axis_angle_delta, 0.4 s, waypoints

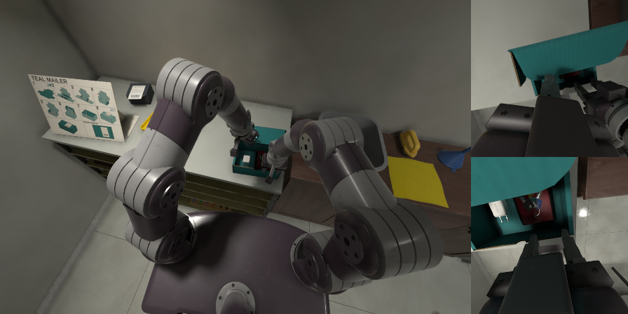R 405 -86 938, 15 0 -99, -2 -100 0, 48. L 469 28 1038, 32 -15 -94, -42 -91 0, 0. Base. Head 9 59. Camera 7 10 1676, 51 8 -86, 15 -99 0

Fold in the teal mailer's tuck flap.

right position: -0.2 -0.1 -1.0; rotation: -0.08 0.91 0.40 0.5; gripper: 4.8
left position: -3.1 4.9 -0.5; rotation: -0.02 -0.03 -1.00 27.8; gripper: 4.0
base: 0.0 0.0 0.0
